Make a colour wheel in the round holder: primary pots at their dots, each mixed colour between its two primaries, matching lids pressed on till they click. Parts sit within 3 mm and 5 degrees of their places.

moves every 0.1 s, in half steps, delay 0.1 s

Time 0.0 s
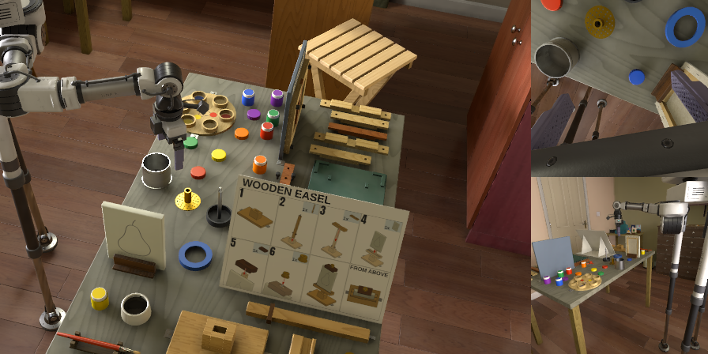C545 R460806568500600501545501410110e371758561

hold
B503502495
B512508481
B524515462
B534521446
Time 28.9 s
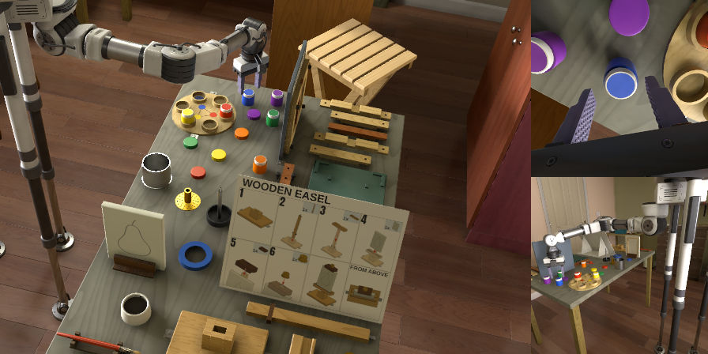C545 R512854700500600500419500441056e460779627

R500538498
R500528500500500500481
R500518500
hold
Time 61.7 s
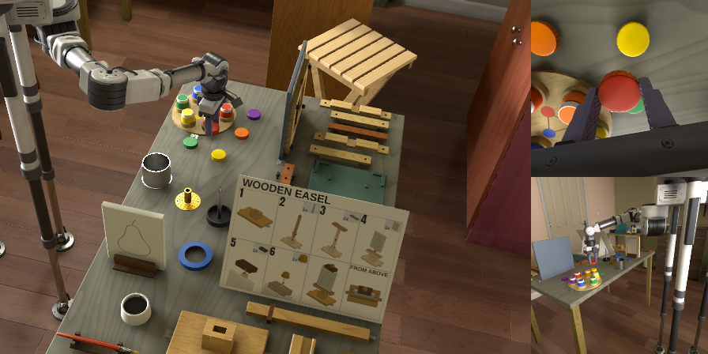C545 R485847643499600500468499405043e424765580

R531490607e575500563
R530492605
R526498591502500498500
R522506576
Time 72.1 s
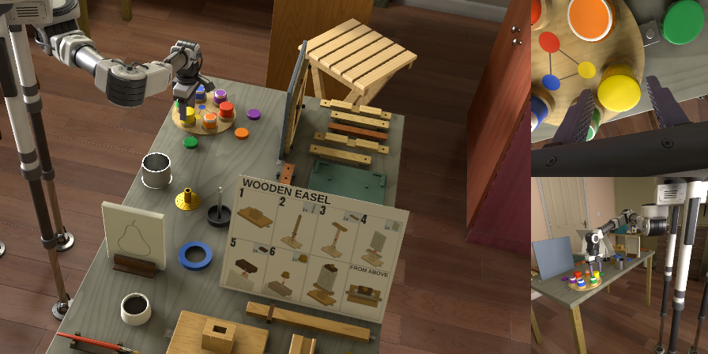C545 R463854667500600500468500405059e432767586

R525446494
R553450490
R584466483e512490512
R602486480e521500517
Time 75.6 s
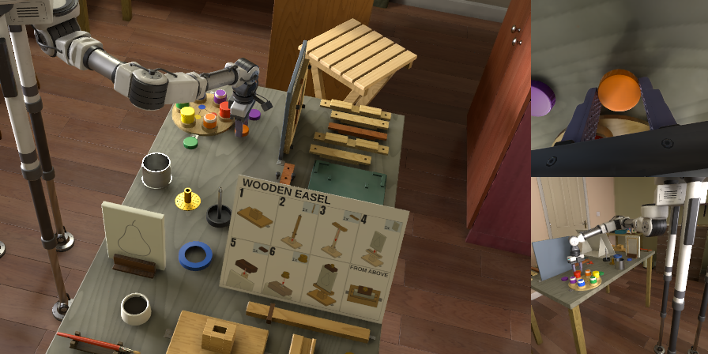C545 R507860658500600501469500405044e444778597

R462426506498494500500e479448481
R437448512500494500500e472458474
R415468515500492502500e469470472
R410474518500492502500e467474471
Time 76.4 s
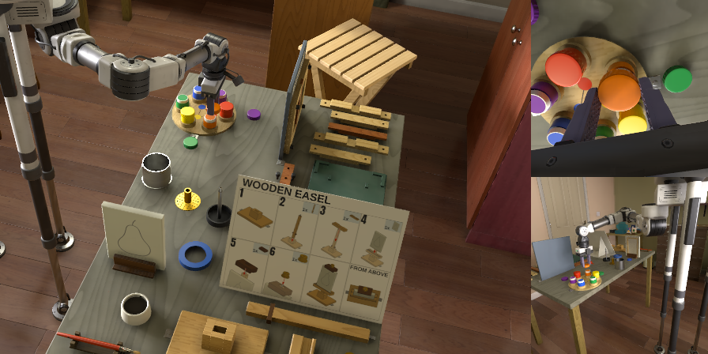C545 R482845662500600500476500403044e434764589

R494518501
R500508500
hold
hold
R502514500
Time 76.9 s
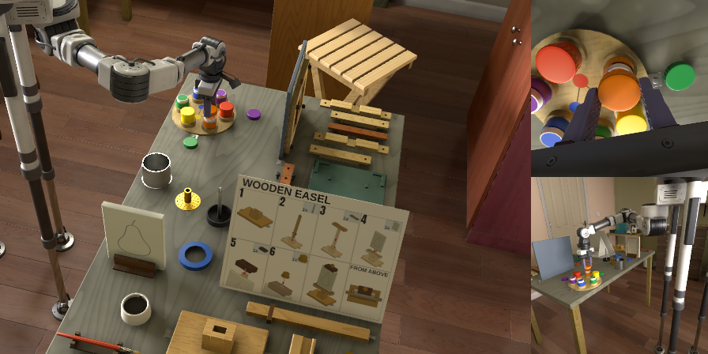C545 R481847663500600500476500403044e434766588

R504526499
R502528500
R500522500500500498500
R500518500
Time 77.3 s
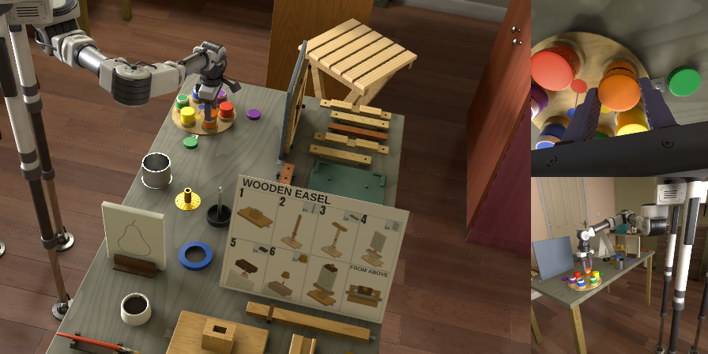C545 R481852663499600500476500403044e435768588

R500518500
R500522500
R500524500
R500532500e505508503
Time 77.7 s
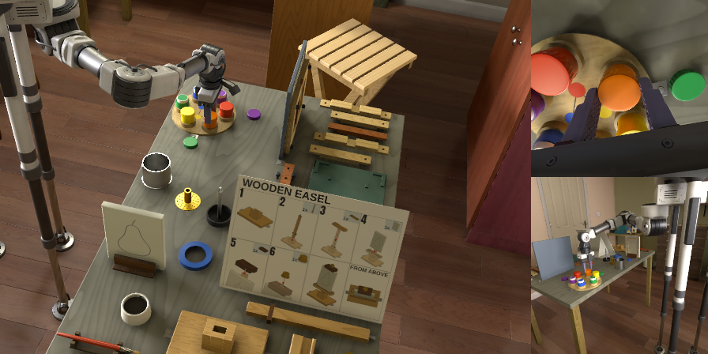C545 R481854663501600500476500403044e435770588

R500538500e504512501
hold
hold
hold
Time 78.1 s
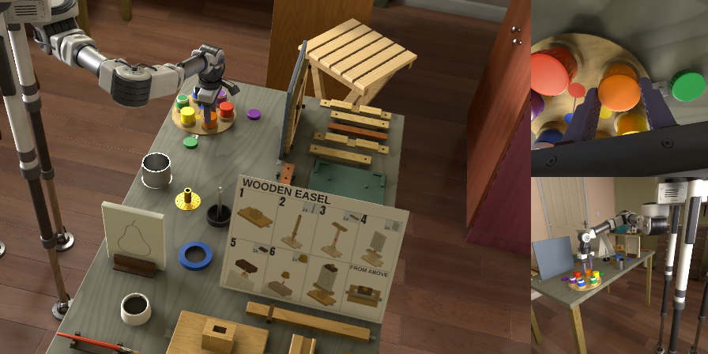C545 R481854663501600500476500403044e435770588

R500520500
R500504500500500502515
R500502500
R500500500
hold
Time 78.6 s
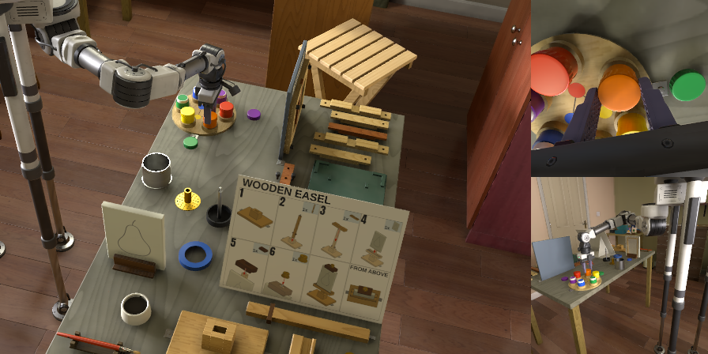C545 R481854663500600500476500403044e435770588

hold
hold
R500496500
R500476500
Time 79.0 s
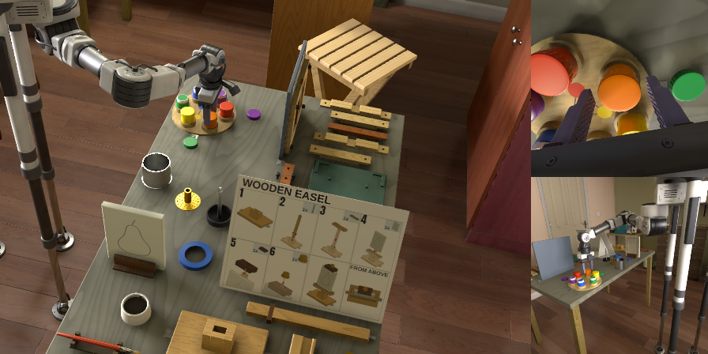C545 R481854663500600500476500403059e435770588

R497454494
R480444473e466462479
R459456448500500500496e441464461
R447494429e425482449
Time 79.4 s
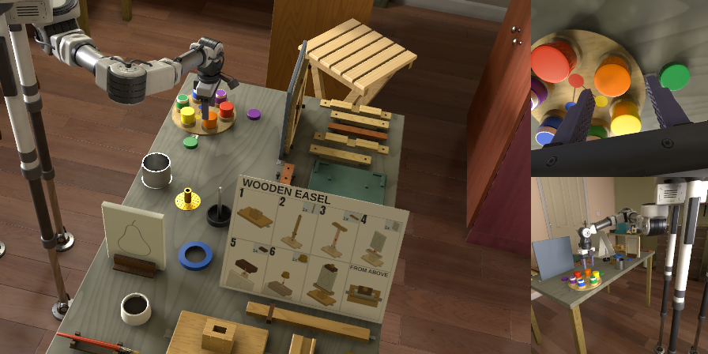C545 R479846659501600500476500403059e432766586

R442532424
R452562437
R465570455498500502500
R482562474
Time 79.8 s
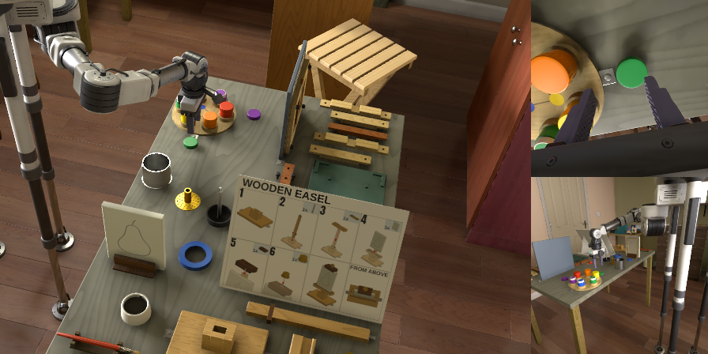C545 R469852646501600501476501403055e418765576

R492544489
R499522496e502506500
R500508500
R500502500
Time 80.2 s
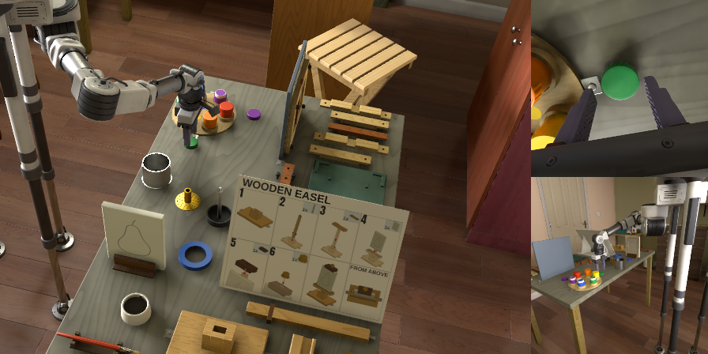C545 R467860644500600500476500403055e416770575

hold
hold
R502510500
R504522497
R502528498
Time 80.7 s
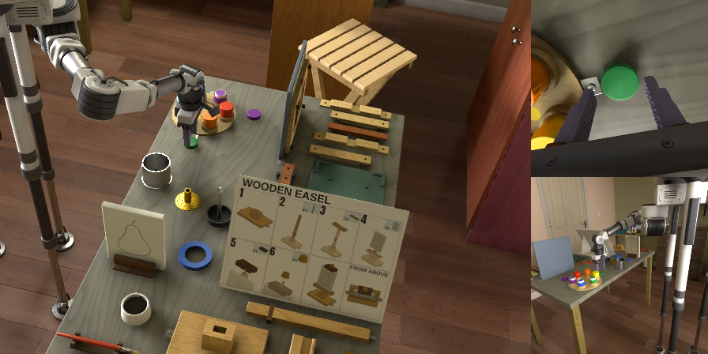C545 R467861644500600500476500403055e417770575

R500526500
R500516500
hold
R502508500500500500480
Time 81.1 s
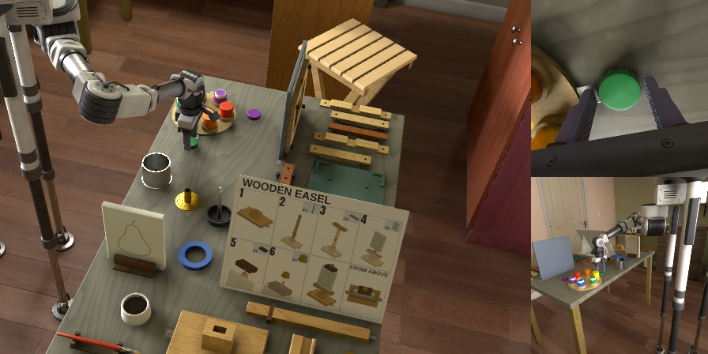C545 R467865643500600500476500403055e417773575

hold
hold
hold
hold
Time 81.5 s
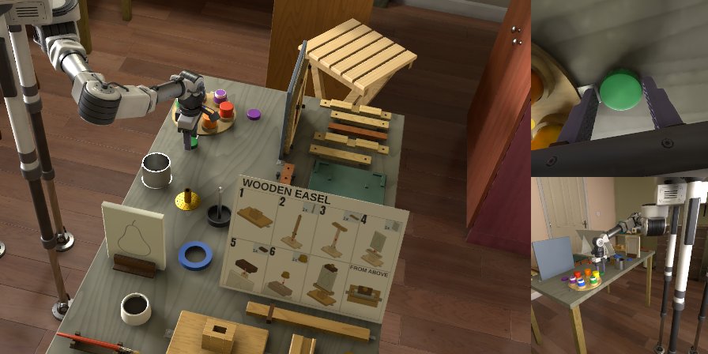C545 R468865644500600502477502403044e417774575

hold
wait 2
R499486496
R500460498e496470499
R497426509e494452501
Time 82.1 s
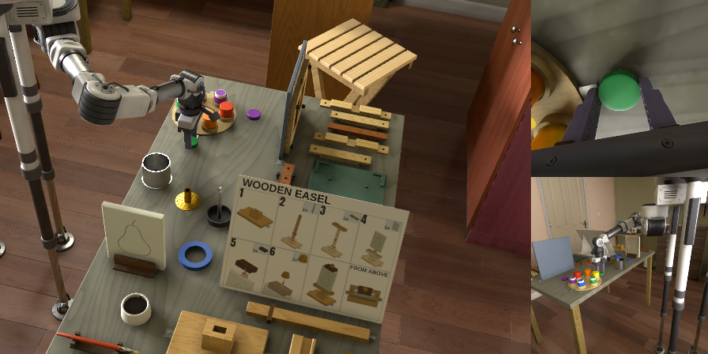C545 R468864644500600501476501403043e417773575

R493410523e497444505
R488422550e517456516
R482442578e541470530
R477462599e561486539
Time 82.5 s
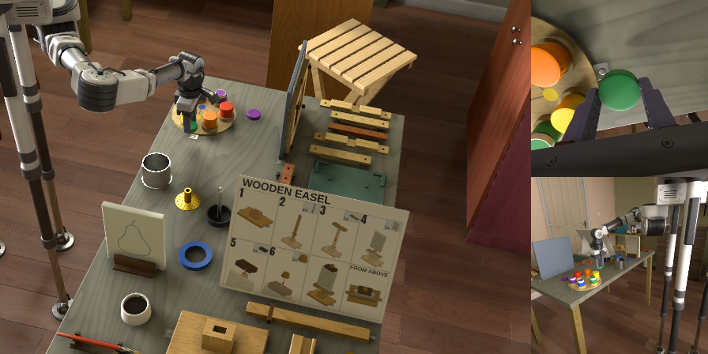C545 R466849648500600500476500403043e417764576

R476474605e570490550
R476486609e578496559
R476494605e577500565
R478504594502500500500e568508562
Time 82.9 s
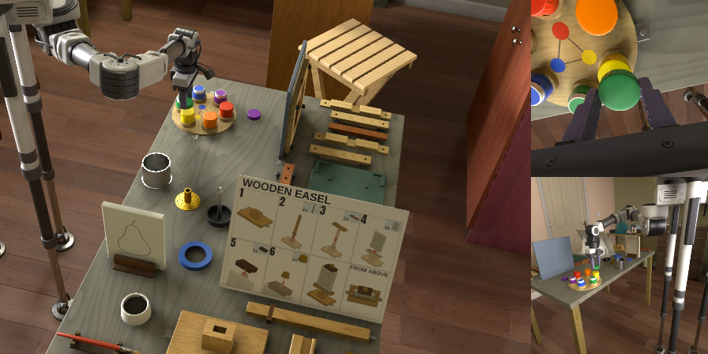C545 R462843668500600500476500403043e431761586

R482514578
R489522548
R493526523
R499518506
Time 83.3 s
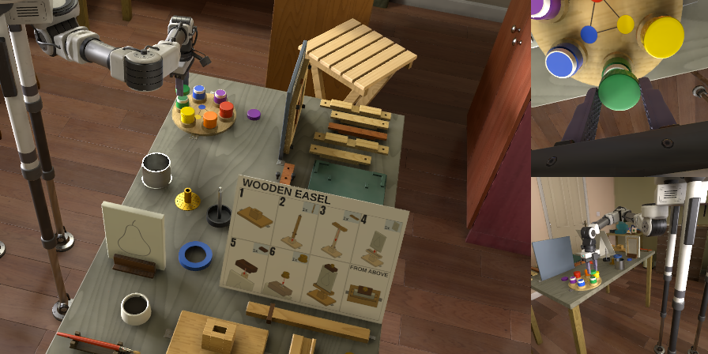C545 R458845684500600500476500403043e442763597

hold
hold
hold
R500512498
R499522496
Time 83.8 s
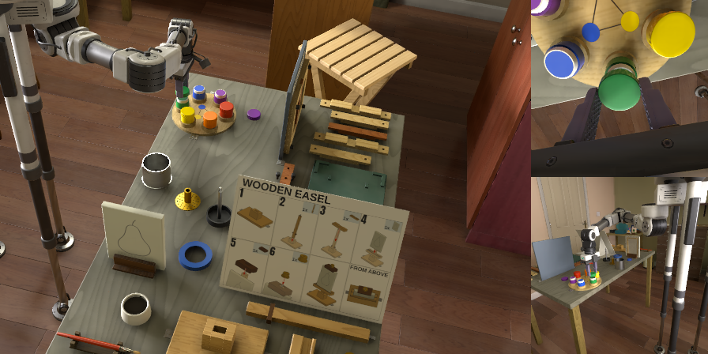C545 R458847685500600500476500403043e443765598

R499526496
R500520498
R500520500
R500520502
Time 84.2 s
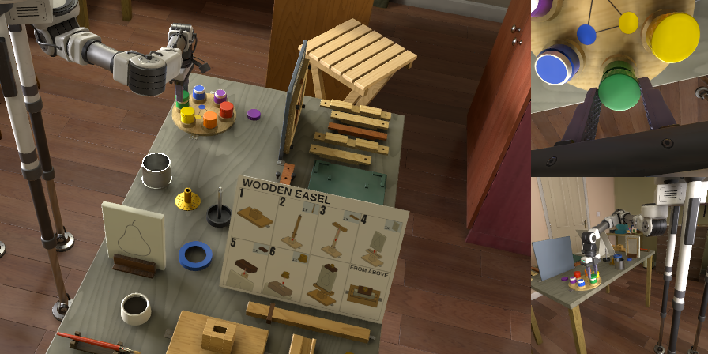C545 R457852684500600500476500403043e444767598

R500522500e505506507
R502522500
R502530500
R502536500
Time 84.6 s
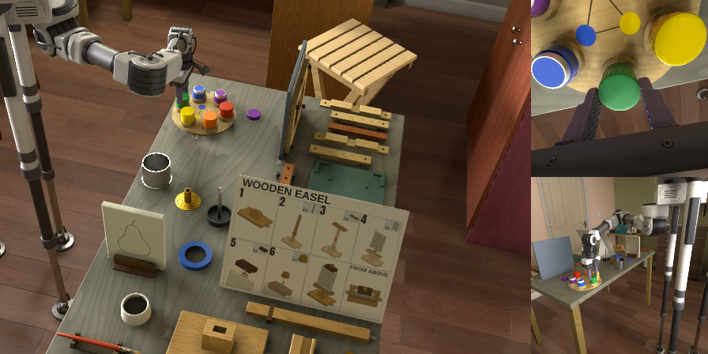C545 R458853684501600501476501403043e444768598

R500536500
hold
hold
R500518500
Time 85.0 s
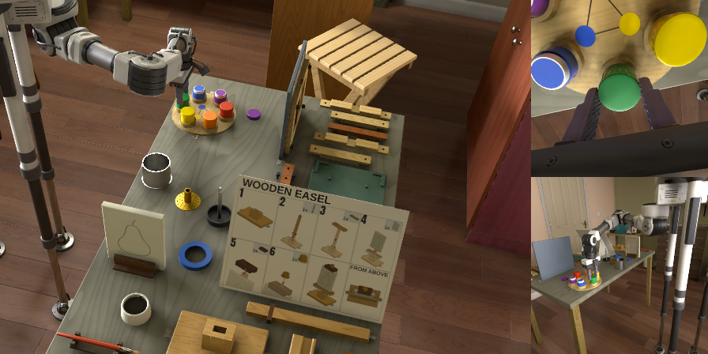C545 R458854684501600500476500403044e444768598

R500504500500500502515
R500500500
hold
hold
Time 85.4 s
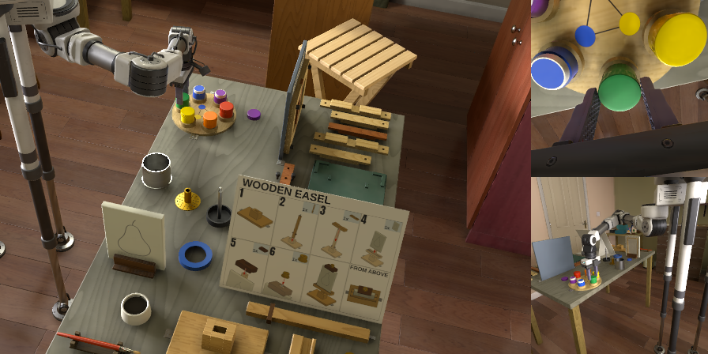C545 R458854684500600500476500403053e444768598

R500496500
R502476500
R506452499
R532438499e494466503
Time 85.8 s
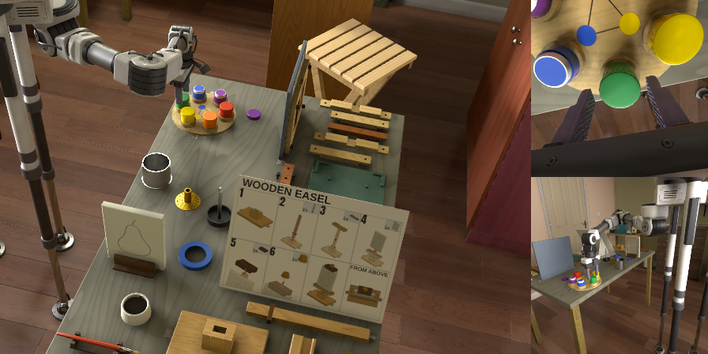C545 R458851684500600500476500403058e444768598

R564438498e499468508
R595450497e506478513
R609466497e516496522
R617484496e522508527
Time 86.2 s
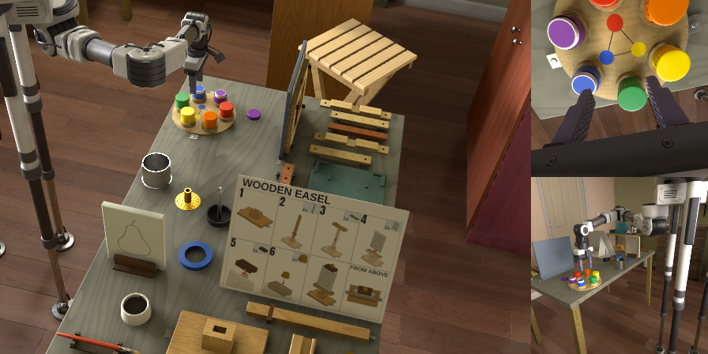C545 R472840684500600500476500403058e443762599

R619500496e527516532
R617522496e532526539
R613540497e535534545
R607556496e533544543
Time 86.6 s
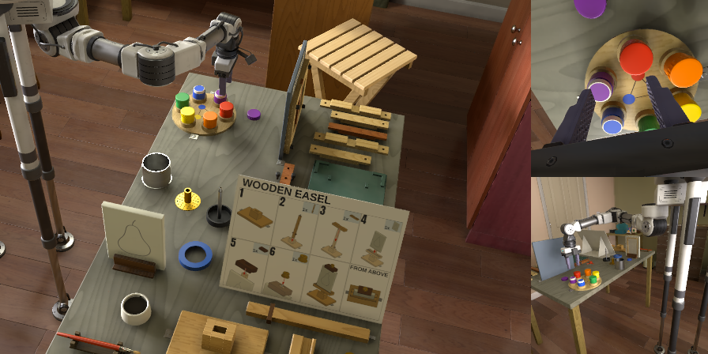C545 R495841683499600500476500403058e449765605

R601562497e531548546
R585568497e527546544
R562568498
R536558498
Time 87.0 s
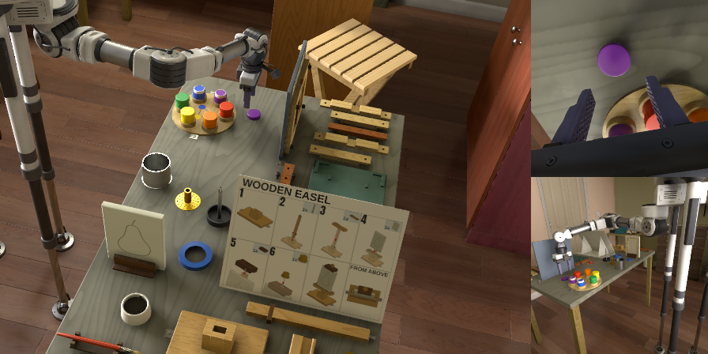C545 R513853683499600500476500403058e455773614

R518542499
R506524499
hold
hold
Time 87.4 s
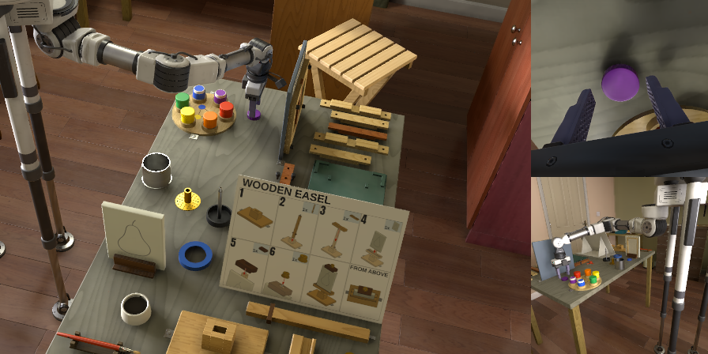C545 R517861683500600500476500403058e457779618

hold
R500512500
R498522500
R498528500
R500524500
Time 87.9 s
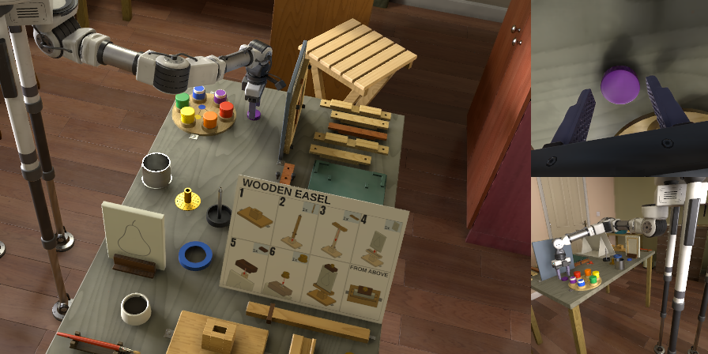C545 R517863683500600500476500403058e457781618

R500516500
hold
hold
R500500500500500500476
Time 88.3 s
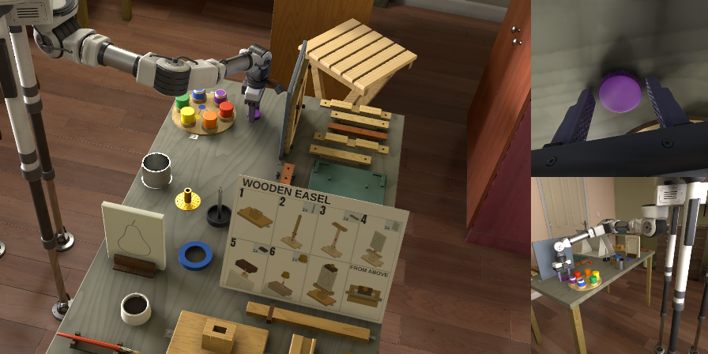C545 R517866683500600500476500403058e457783618

hold
hold
hold
hold
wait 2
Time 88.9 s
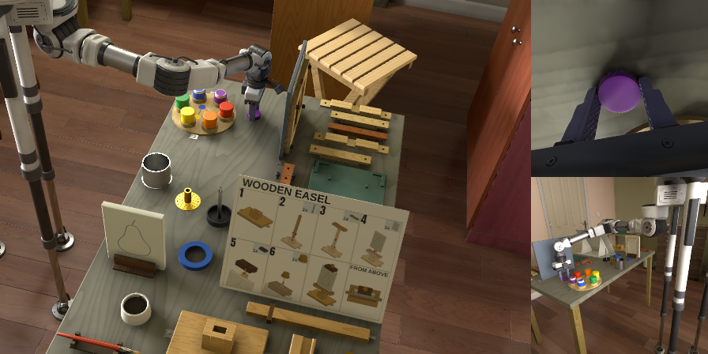C545 R517866682500600500476500403044e457783618

hold
R500480500
R498454500e499468494
R492424503e494452489
R481414507e494448489
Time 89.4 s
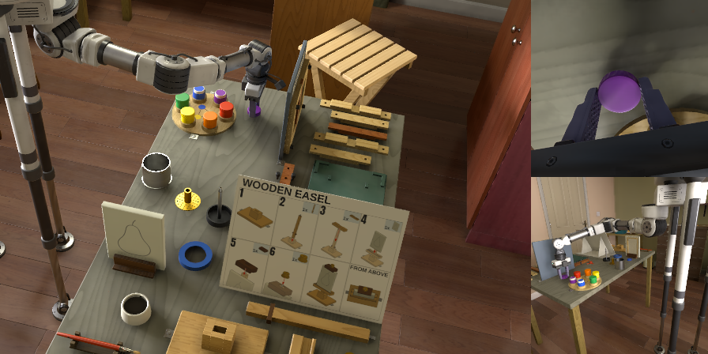C545 R517860683500600500476500403043e457780618

R454430519e489458481
R430452529e486466478
R410472536e486476478
R405478539e490474485
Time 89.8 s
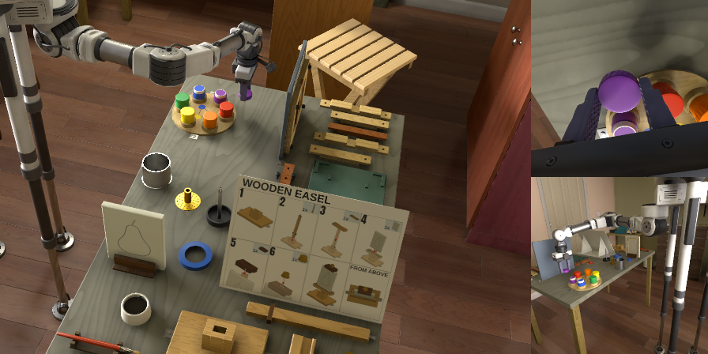C545 R506847687501600500476500403043e455771614

R412488536
R428498529
R456512519
R479520509
